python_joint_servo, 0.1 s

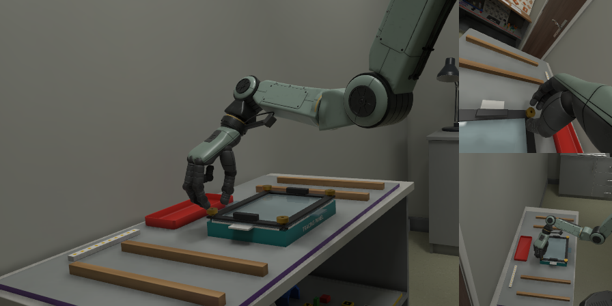R joints 37 20 79 36 -89 -73, 573 -226 97, 0 1 -100, 79 62 0, 31, tips 19 32 149, 31 81 150, 9 82 150, -13 49 77. Torso joints 742. Base. Camera 275 878 370, 22 -96 -15, -97 -22 -6
arm.servo_j([0.649, 0.352, 1.374, 0.621, -1.549, -1.272])
arm.gripper.move(0.031)
arm.move_thumb(0.019, 0.032, 0.149)
arm.move_index(0.031, 0.081, 0.150)
arm.move_middle(0.009, 0.082, 0.150)
arm.move_ring(-0.013, 0.049, 0.077)
torso.move(0.742)
base.move(0.000, 0.000, 0.000)

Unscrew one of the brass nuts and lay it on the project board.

arm.servo_j([0.614, 0.247, 1.525, 0.517, -1.390, -0.956])
arm.gripper.move(0.030)
arm.move_thumb(0.020, 0.032, 0.149)
arm.move_ring(-0.013, 0.048, 0.079)
